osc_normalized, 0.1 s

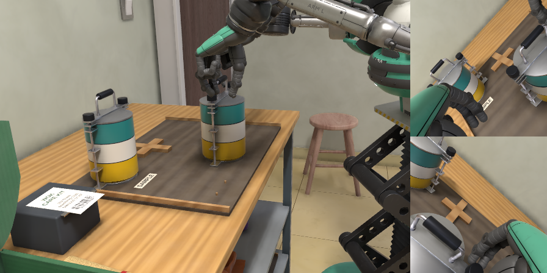R 512 -52 1013, -1 0 -100, 94 -34 -1, 17, tips 15 29 125, 24 60 126, 6 62 125, -10 42 56, -22 41 51. L 559 199 1049, 0 1 -100, -77 64 1, 30, tips 15 -24 124, 24 -69 125, 7 -69 125, -10 -40 66, -22 -39 59. Base. Camera 649 1037 1241, -6 -94 -33, -100 8 -5

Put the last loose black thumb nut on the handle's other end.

[0.002, 0.000, 0.000, 0.000, 0.000, -0.007, 0.61, 0.000, 0.000, 0.000, 0.000, 0.000, 0.000, 0.000, 0.000, 0.000, 0.000, 0.000, 0.000, 0.000, 0.000, 0.000, 0.001, 0.000, 0.002, 0.000, 0.000, 0.007, 0.74, 0.000, -0.010, 0.000, 0.000, 0.000, 0.000, 0.000, 0.000, 0.000, 0.000, 0.000, 0.000, 0.000, 0.000, 0.000, 0.000, 0.000, 0.000]
